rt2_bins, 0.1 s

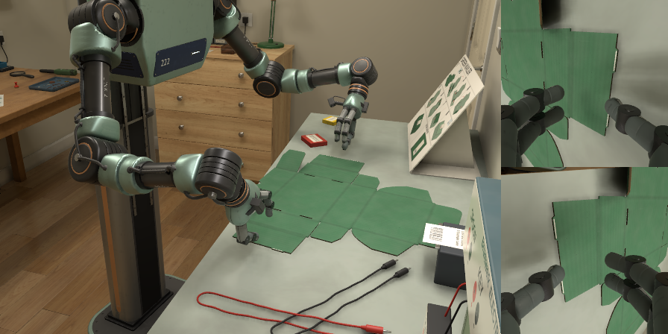R 503 -277 60, 0 66 -76, 0 76 66, 39, tips 0 -28 145, 12 28 146, -12 28 147. L 502 273 58, 0 -66 -75, 0 75 -66, 40, tips 0 29 146, 12 -28 147, -12 -28 146. Base. Camera 925 -1102 601, -43 81 -41, 88 47 0

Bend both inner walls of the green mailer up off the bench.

0 129 129 127 128 128 128 175 128 128 128 128 128 128 128 128 128 129 128 127 128 128 128 174 128 128 128 128 128 128 128 128 128 128 128 128
